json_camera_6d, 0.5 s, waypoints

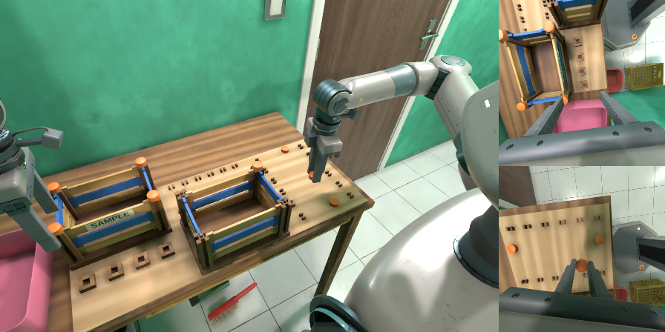R 195 25 868, -1 73 68, 21 67 -71, 28. L -392 117 568, -1 74 68, 46 60 -65, 90. Camera 713, 1 -73 -68
{"right": {"position": [0.195, 0.025, 0.868], "rotation": [0.977, -0.137, 0.160, 0.211, 0.668, -0.714], "gripper": 0.028}, "left": {"position": [-0.392, 0.117, 0.568], "rotation": [0.888, -0.306, 0.342, 0.459, 0.604, -0.651], "gripper": 0.090}}

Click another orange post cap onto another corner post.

{"right": {"position": [0.126, 0.041, 0.747], "rotation": [0.978, -0.135, 0.162, 0.210, 0.668, -0.714], "gripper": 0.000}, "left": {"position": [-0.392, 0.117, 0.568], "rotation": [0.889, -0.305, 0.343, 0.459, 0.606, -0.649], "gripper": 0.090}}
